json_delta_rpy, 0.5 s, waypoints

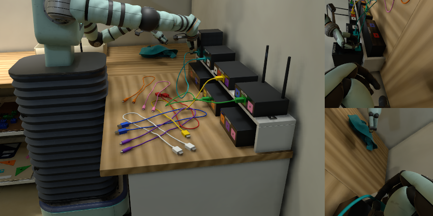R 604 84 123, 14 7 -99, 21 97 10, 0, tips 15 31 90, 16 44 92, 5 38 53. L 505 334 121, 56 26 -79, -42 91 0, 8, tips 15 -25 90, 15 -54 91, 6 -37 62. Base. Camera 246 -1387 531, 12 90 -43, 99 -14 -2

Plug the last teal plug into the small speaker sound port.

{"right": {"position": {"x": 6.9, "y": -1.2, "z": -0.4}, "rotation": {"roll": 0.0, "pitch": -0.1, "yaw": -0.2}, "grip": 0.01, "thumb": {"thumb_x": 1.5, "thumb_y": 13.8, "thumb_z": -7.7}, "index": {"index_x": 2.7, "index_y": -13.0, "index_z": -9.9}, "middle": {"middle_x": 0.0, "middle_y": 0.0, "middle_z": 0.1}}, "left": {"position": {"x": 1.9, "y": 0.0, "z": -1.1}, "rotation": {"roll": -0.1, "pitch": 0.0, "yaw": 0.0}, "grip": 0.10, "thumb": {"thumb_x": -0.1, "thumb_y": -0.1, "thumb_z": 0.1}, "index": {"index_x": 0.0, "index_y": 0.2, "index_z": -0.1}, "middle": {"middle_x": 0.0, "middle_y": 0.0, "middle_z": 0.2}}, "base": {"forward": 0.1, "left": 0.1, "turn_left": 0.0}}
